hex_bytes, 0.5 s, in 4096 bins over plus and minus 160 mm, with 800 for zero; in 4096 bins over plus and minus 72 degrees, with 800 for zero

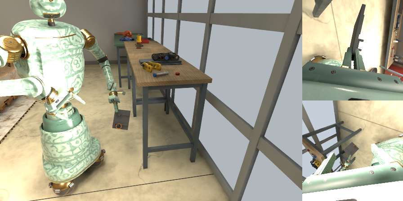R -365 429 761, 48 77 43, -65 64 -42, 100. L -258 698 1232, 25 75 -61, -18 -59 -79, 8. Base. Camera 1281, 1 44 90, 100 -2 0

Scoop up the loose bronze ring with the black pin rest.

7D86AA67480080080018089B941666800800800FEF800800800
